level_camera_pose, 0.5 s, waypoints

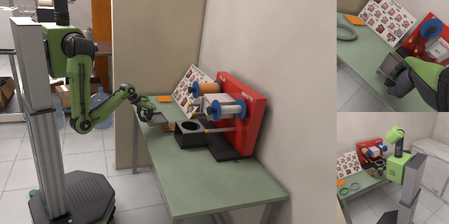R -85 683 1264, 2 100 -2, 90 -1 43, 17, tips 15 30 124, 23 62 125, 7 62 125, -10 43 55. Base. Camera 775, 3 44 90, 100 -8 0
R479671566502600498590499543017t500500500i500500500m500500500r500500500 B500500500

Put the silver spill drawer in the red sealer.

R479670566502600499590499543002t503520493i498489496m499488494 B500500381
